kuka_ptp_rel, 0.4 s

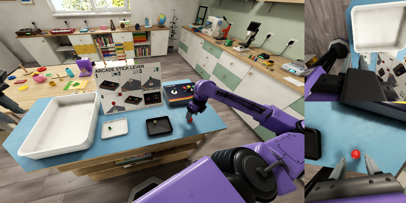R joints 102 104 80 131 -54 -113 -125, 341 -409 66, 0 0 -100, 16 -99 0, 55. L joints 152 46 50 92 87 123 -127, 470 269 322, 0 0 -100, 88 -48 0, 25. Torso joints 658. Head -26 47. Camera 122 -35 574, 61 -30 -73, -44 -90 0

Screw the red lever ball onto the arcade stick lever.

R: PTP_REL {A1 -1.27, A2 0.11, A3 -5.24, A4 -0.56, A5 -7.68, A6 7.30, A7 -4.09}
R: GRIP(52.5)
